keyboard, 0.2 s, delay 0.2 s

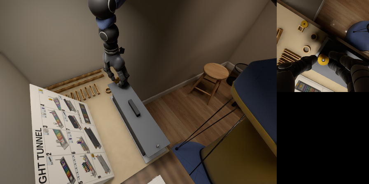R -114 508 490, -1 100 0, 84 1 -54, 29, tips 0 -26 176, 15 25 178, -15 25 178. Base. Camera 663, 1 78 62, 100 -1 0

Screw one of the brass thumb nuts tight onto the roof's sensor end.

> s2 q20
